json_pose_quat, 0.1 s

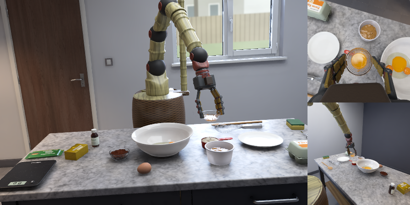R 658 231 1058, 35 12 -93, 35 -94 1, 86. Camera 1870 -33 1401, -98 0 -22, 2 100 -6
{"arm": {"position": [0.658, 0.231, 1.058], "rotation": [0.028, -0.966, -0.178, -0.185], "gripper": 0.086}}

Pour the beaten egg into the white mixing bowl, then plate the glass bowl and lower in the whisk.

{"arm": {"position": [0.658, 0.288, 1.058], "rotation": [0.041, -0.956, -0.223, -0.184], "gripper": 0.082}}
